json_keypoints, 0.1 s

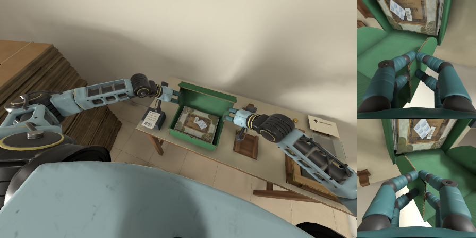R 480 -119 245, 56 41 -71, -15 90 40, 0, tips 18 -4 131, 19 11 131, -19 11 131, -19 -2 128. L 498 149 245, 50 -49 -72, 28 87 -41, 0, tips 18 5 130, 19 -8 132, -19 -9 132, -19 3 127. Base. Camera 116 20 729, 48 16 -87, 31 -95 0
{"right": {"points": [412.8, -168.3, 330.7, 482.0, -127.7, 240.9, 479.0, -109.7, 249.0], "thumb": [18.1, -4.1, 130.8], "index": [18.6, 10.6, 131.5], "middle": [-18.6, 10.8, 131.4], "ring": [-18.6, -1.8, 127.9]}, "left": {"points": [438.9, 208.4, 331.2, 501.2, 158.2, 241.3, 495.7, 140.8, 249.4], "thumb": [18.1, 5.3, 130.3], "index": [18.6, -8.2, 132.2], "middle": [-18.6, -8.9, 131.5], "ring": [-18.6, 3.5, 127.3]}, "base": [0.0, 0.0, 0.000]}

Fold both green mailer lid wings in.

{"right": {"points": [379.0, -166.0, 297.8, 447.8, -123.4, 208.6, 444.3, -105.4, 216.7], "thumb": [19.1, 10.9, 122.8], "index": [18.6, -16.0, 114.5], "middle": [-18.6, -16.8, 115.3], "ring": [-18.6, 15.0, 120.0]}, "left": {"points": [406.4, 212.8, 297.4, 467.6, 160.2, 208.0, 461.6, 143.0, 216.2], "thumb": [18.5, -9.4, 122.6], "index": [18.6, 19.9, 113.2], "middle": [-18.6, 19.3, 114.6], "ring": [-18.6, -9.5, 123.3]}, "base": [0.0, -0.2, 0.000]}
